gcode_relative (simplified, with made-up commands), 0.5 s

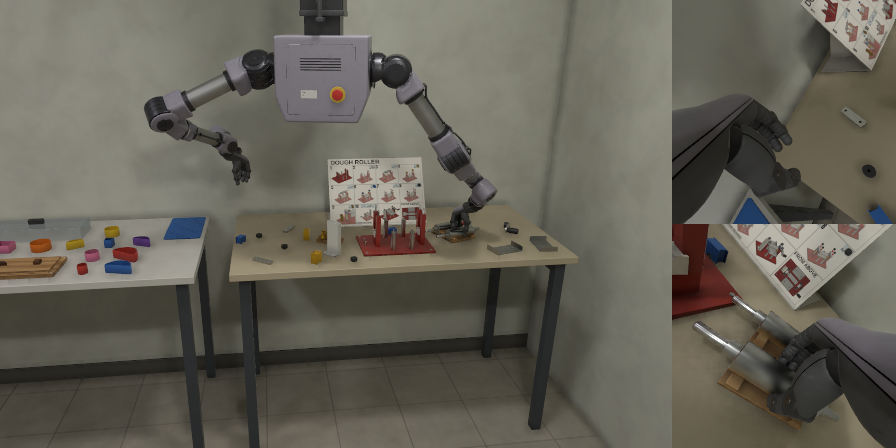R 374 -502 31, 0 0 -100, 82 57 0, 33, tips 15 22 124, 23 70 125, 5 71 125, -13 71 122, -32 68 109. L 318 385 231, 1 0 -100, -94 34 -1, 31, tips 15 -24 124, 23 -70 125, 5 -70 125, -13 -70 121, -33 -71 109. Base. Camera -1777 -246 822, 93 11 -34, 12 -99 0

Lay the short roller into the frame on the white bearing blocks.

T1 G91 G1 X0.1 Y0.3 Z35.6 A0.0 B0.0 C0.0 S18.2
T1 M100 (thumb) -2.0 -12.3 8.8
T1 M100 (index) 0.5 5.0 3.0
T1 M100 (middle) 0.0 1.7 1.0
T1 M100 (ring) 0.0 1.2 0.7
T1 M100 (little) -0.2 -0.9 0.0
T2 G91 G1 X0.0 Y0.0 Z0.0 A0.0 B0.0 C0.0 S31.0
